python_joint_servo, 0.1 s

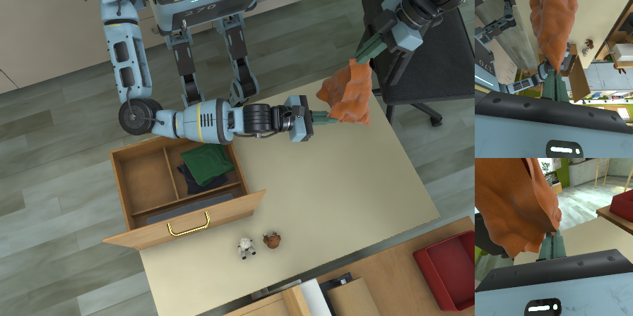R joints 89 13 -68 90 81 -27 -18, 544 168 1004, 22 95 -22, 97 -23 0, 2. L joints 151 44 -94 79 136 -92 120, 515 196 1233, -1 -53 -85, 97 -21 13, 2. Torso joints 403. Base. Camera 902 -242 2017, -31 13 -94, 35 94 1
right.servo_j([1.562, 0.231, -1.192, 1.573, 1.414, -0.476, -0.320])
right.gripper.move(0.002)
left.servo_j([2.634, 0.764, -1.644, 1.384, 2.376, -1.598, 2.093])
left.gripper.move(0.002)
torso.move(0.403)
base.move(0.000, 0.000, 0.000)

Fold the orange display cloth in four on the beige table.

right.servo_j([1.586, 0.245, -1.210, 1.579, 1.419, -0.489, -0.294])
right.gripper.move(0.000)
left.servo_j([2.634, 0.771, -1.647, 1.389, 2.374, -1.595, 2.099])
left.gripper.move(0.005)
torso.move(0.404)
